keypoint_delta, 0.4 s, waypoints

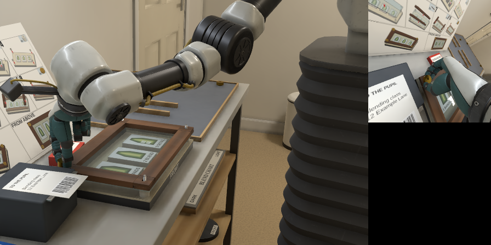R -210 366 758, 0 100 0, -42 0 91, 16, tips 15 31 124, 24 63 125, 5 61 124, -10 43 56, -22 41 51. Base. Camera 434, 1 35 94, 100 -3 0

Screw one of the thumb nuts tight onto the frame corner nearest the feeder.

R499499499506500498493500501t500497500i500503500m500503500r500500500l501499501 B500500500
